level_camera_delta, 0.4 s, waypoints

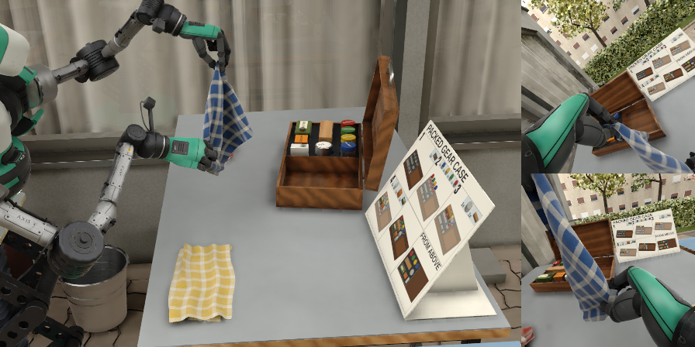R -160 719 1496, 34 64 69, 93 -14 -33, 1, tips 15 37 124, 24 53 126, 6 53 125, -10 40 65, -22 39 59. L -116 503 1565, 33 94 2, -94 33 -6, 0, tips 14 -39 125, 25 -49 125, 6 -48 125, -10 -43 56, -22 -42 51. Base. Camera 1702, -1 46 89, 100 3 0

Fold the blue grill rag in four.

R499511498500500500499t500500500i500500500m500501500r500500500l500500500 L500500500500500500501t503483494i496508497m499507497r500500500l500500500 B500500500
